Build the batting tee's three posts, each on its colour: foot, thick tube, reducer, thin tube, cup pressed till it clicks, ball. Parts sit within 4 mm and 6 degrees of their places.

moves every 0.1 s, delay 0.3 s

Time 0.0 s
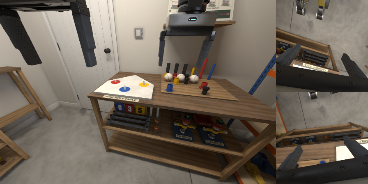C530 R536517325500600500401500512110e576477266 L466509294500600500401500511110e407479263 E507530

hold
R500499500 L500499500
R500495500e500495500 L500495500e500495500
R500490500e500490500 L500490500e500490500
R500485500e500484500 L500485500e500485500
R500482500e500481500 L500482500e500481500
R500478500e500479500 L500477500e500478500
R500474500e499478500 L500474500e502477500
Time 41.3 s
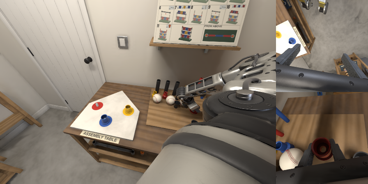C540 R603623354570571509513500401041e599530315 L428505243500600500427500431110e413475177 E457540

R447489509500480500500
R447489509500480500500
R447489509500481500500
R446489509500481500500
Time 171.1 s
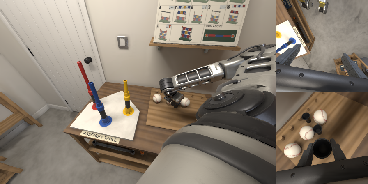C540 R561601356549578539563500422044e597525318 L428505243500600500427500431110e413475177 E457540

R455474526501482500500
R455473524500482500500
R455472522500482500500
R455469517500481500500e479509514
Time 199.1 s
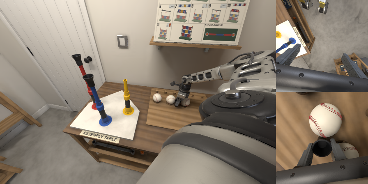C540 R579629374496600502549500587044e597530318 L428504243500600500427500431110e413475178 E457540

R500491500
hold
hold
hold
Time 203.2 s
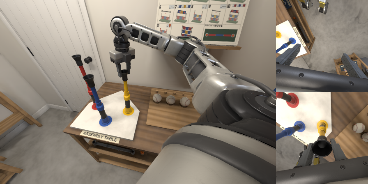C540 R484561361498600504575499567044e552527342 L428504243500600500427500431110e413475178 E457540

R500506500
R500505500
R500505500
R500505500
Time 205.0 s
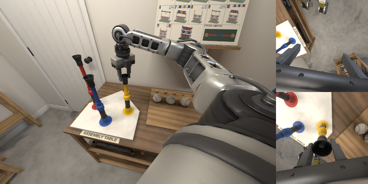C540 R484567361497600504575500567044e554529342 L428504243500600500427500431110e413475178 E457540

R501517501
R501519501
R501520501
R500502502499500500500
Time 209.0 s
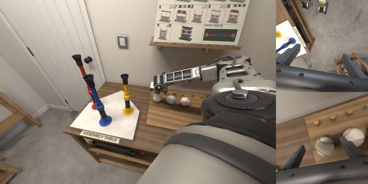C540 R544616391521579558594499467093e587537327 L428504243500600500427500431110e413475177 E457540

R500500500
hold
R499502500
R498512501e493502505
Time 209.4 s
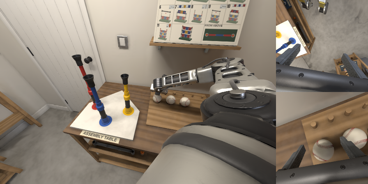C540 R545618392523578559594499465093e586538328 L428504243500600500427500431110e413475178 E457540

R497523502
R497529503
R499532500500500501500
R501527499
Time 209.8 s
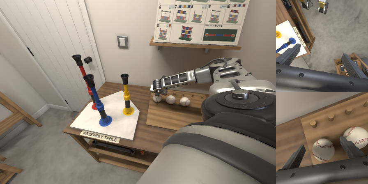C540 R544623393523578559594499465093e583540329 L427504243500600500427500431110e413475178 E457540

R501520499
R500511500
hold
hold
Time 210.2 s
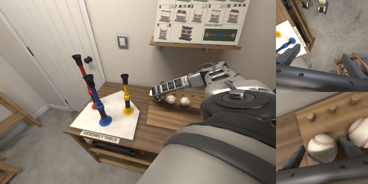C540 R544633393522578559594500465093e579544331 L428504243500600500427500431110e413475178 E457540

R500500500500500500460
R500500500500500500460
R500500500500500500460
R500500500500500500490
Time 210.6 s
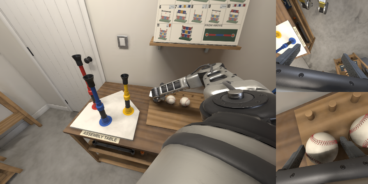C540 R544635393522578559594500465093e578545331 L428504243500600500427500431110e413475178 E457540

R500498500500500500490
R500493500500500500490
R500485500
R499478500
R500475500
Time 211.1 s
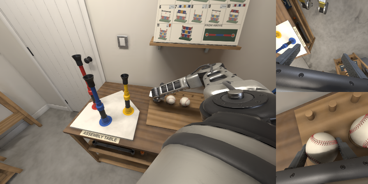C540 R544635393522578559594500465072e578545331 L428504243500600500427500431110e413475178 E457540

R500478500
R500483501
R500491500
hold
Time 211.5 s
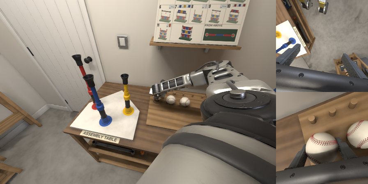C540 R544627393522578559594500465072e582542330 L428504243500600500427500431110e413475178 E457540

hold
hold
R492491503500498500500
R482482506500496500500
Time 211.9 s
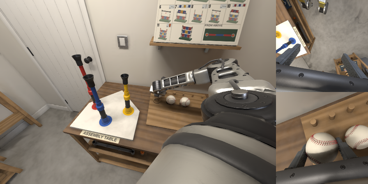C540 R544623393522578559594500465072e583540329 L428504243500600500427500431110e413475178 E457540

R470473509500493500500
R461469511500491499500
R457465513500489500500
R456465513500489500500e482495511
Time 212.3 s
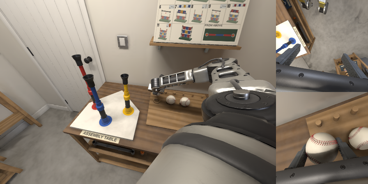C540 R539618394520578559595500469072e583539329 L428504243500600500427500431110e413475178 E457540

R457464512500489500500
R456463511501489500500
R457463511501489500500
R457462510500489501500
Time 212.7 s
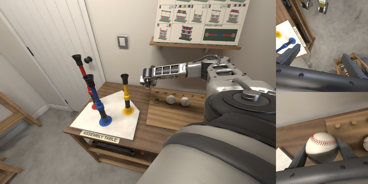C540 R521603400511578562599499484072e577538333 L428504243500600500427500431110e413475178 E457540

R457462509500489501500
R457461508500488500500
R458460507500488500500
R460459505500489500500
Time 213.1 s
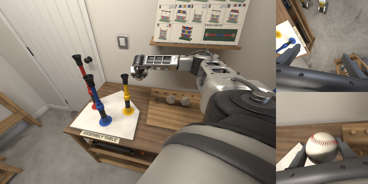C540 R503587404500578562600500500072e568536337 L428504243500600500427500431110e413475177 E457540

R461458503501489500500
R462456502501489500500
R464455500500489501500e474481503
R466454497500489501500
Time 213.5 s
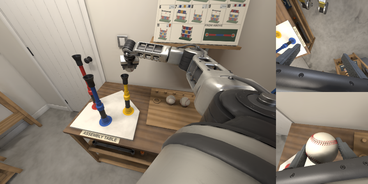C540 R485570406489578561598500517072e557533341 L428504243500600500427500431110e413475177 E457540

R468453493500488500500
R468454489500488500500
R465457484500488500500
R461462481501488500500
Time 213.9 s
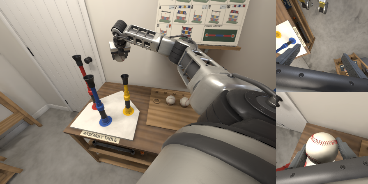C540 R470552406479578559594500534072e546526342 L428505243500600500427500431110e413475177 E457540

R457469477501487500500
R454476474500487500500
R452484472500487500500
R451489470500487501500
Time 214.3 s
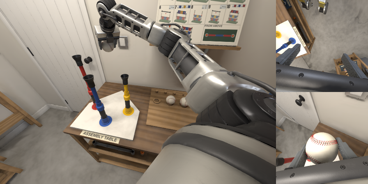C540 R452533397467578554585500553072e531517340 L428505243500600500427500431110e413475177 E457540

R452496469500488501500
R454500470500489500500
R462503475500491500500
R472505481500493500500
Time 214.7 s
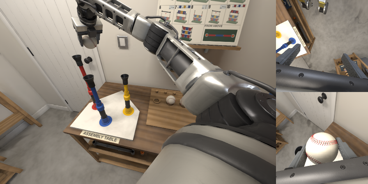C540 R434528386459578547575500566072e520514337 L428505243500600500427500431110e413475177 E457540

R484509489500496501500
R492512494500498501500
R498509499
R500503500
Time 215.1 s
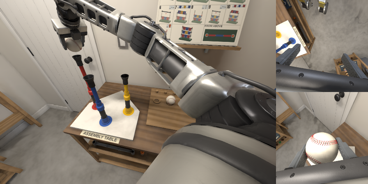C540 R419530377453578542566500575072e509513332 L428505243500600500427500431110e413475177 E457540

hold
hold
R501500499
R502502498
R502503498
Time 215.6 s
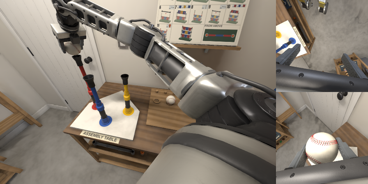C540 R418533376452578541566500575072e509515333 L428505243500600500427500431110e413475177 E457540

R501504499
R500504500
R500504500
R500503500
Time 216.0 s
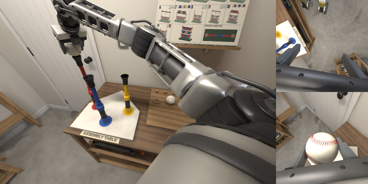C540 R418534375452578541566500575072e510516333 L428505243500600500427500431110e413475177 E457540

R500503500
R500502500
hold
hold
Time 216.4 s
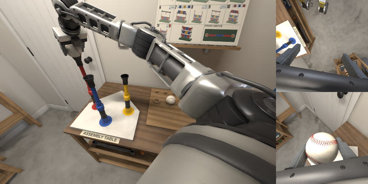C540 R418536375453578541566500575072e510517334 L428505243500600500427500431110e413475177 E457540

R500502500500500499521
hold
R500501500
hold
R502492499
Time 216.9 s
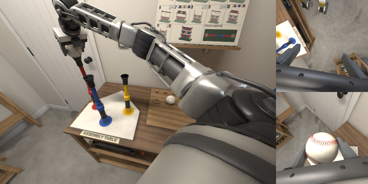C540 R418536375453578541566500575093e510517334 L428505243500600500427500431110e413475177 E457540

R505479496
R507467493
R509461492
R509465493
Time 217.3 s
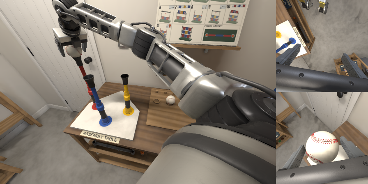C540 R419535375453578541566500575093e510517334 L428505243500600500427500431110e413475177 E457540

R508476497500501500500
R515489501499503499500
R529501504499506499500
R543508507498509499500
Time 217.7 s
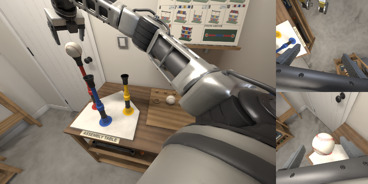C540 R422521372453578541566500575093e511509332 L428505243500600500427500431110e413475178 E457540

R551513507498511498500
R553515506498511497500
R553516505497512497500
R554516505497512498500
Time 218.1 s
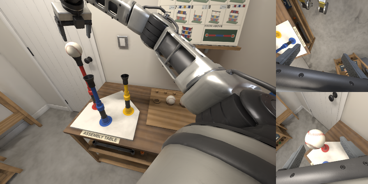C540 R436520374458579545573500568093e524510337 L428505243500600500427500431110e413475177 E457540

R554517503497512498500
R553519502497512498500
R552521500497512498500
R551523498497513498500e540509496
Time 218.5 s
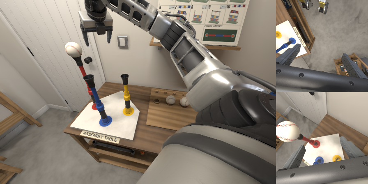C540 R456526376468582548583500556093e538514340 L428505243500600500427500431110e413475177 E457540

R550525496496513499500
R548527494496513499500
R546530492497512498500
R543533488497512498500
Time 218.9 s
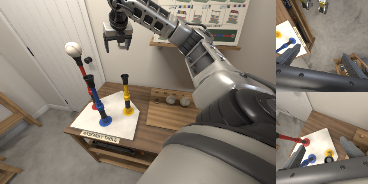C540 R481536376480584550593500538093e560520339 L427505243500600500427500431110e413475177 E457540

R540535485496512499500
R536538483496512499500
R533540483497512499500
R533541486497512500500
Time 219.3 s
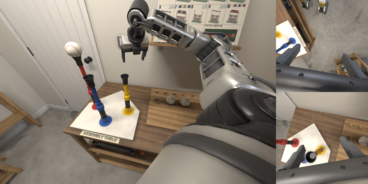C540 R498547373489587549597499523093e572524336 L428504243500600500427500431110e413475177 E457540

R535541491497513500500
R537541497496513500500
R538540501496513500500
R539538505497512500500
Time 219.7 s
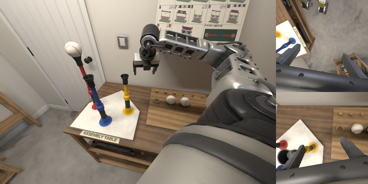C540 R513564366498589546600500505093e585529329 L428505243500600500427500431110e413475177 E457540

R539537508497512500500
R539536511497512501500
R539536514497512501500
R540534516497512501500
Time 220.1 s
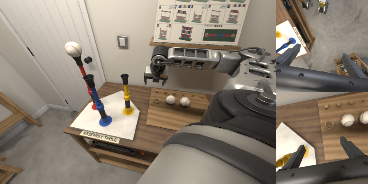C540 R530581366506591541599500486093e595530321 L428504243500600500427500431110e413475177 E457540

R540533517497512501500
R539533518497512501500
R538532520498512501500
R536530520498511501500
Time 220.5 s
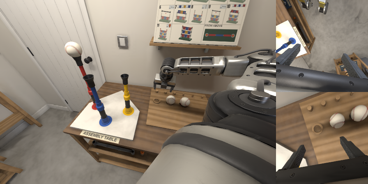C540 R546596372512593535595500468093e600529315 L428504243500600500427500431110e413475178 E457540

R534528519498510501500
R527523515498508501500
R517517510499505500500
R508510506500503500500
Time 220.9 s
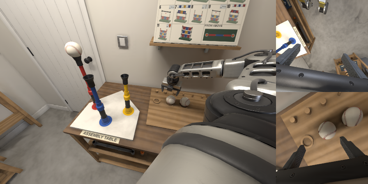C540 R565612381516595528587500451093e598530317 L428504243500600500427500431110e413475177 E457540

R503505502
hold
hold
hold
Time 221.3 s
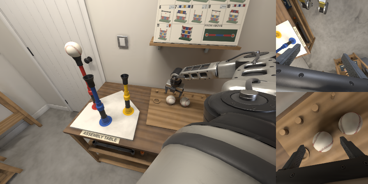C540 R571618385517595526583500445093e597531318 L428504243500600500427500431110e413475177 E457540

R499512501
R499525502500499500500
R499532502
R500532501
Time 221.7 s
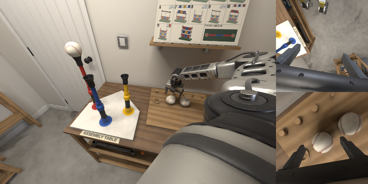C540 R571619385517595526583500444093e597531319 L428504243500600500427500431110e413475178 E457540

R500528500
R500521500
R500511500
hold
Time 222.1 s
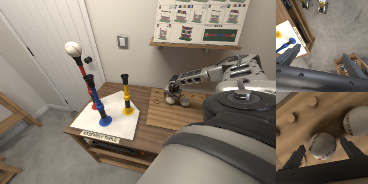C540 R571633386517595526584499445093e591535324 L428504243500600500427500431110e413475177 E457540

hold
R500500500500500500460
R500500500500500500460
R500500500500500500460
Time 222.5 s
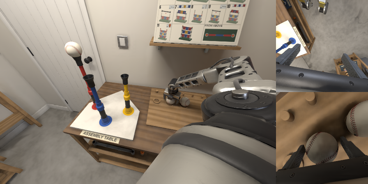C540 R571636386517595526584500445093e589536325 L428504243500600500427500431110e413475177 E457540

R500500500500500500490
R500499500500500500490
R500493500500500500490
R500485500
R500478500
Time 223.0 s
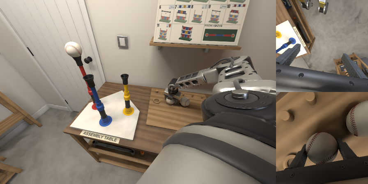C540 R571636386517595526584500445072e589536325 L428504243500600500427500431110e413475177 E457540

R499475500
R500478500
R500483500
R500491500
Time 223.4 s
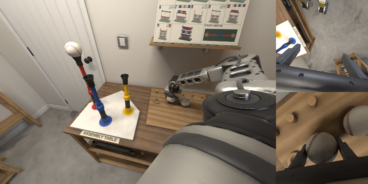C540 R571628386517595526584500445072e593533322 L428504243500600500427500431110e413475178 E457540

hold
hold
R492493498500498500500
R484485495500495500500
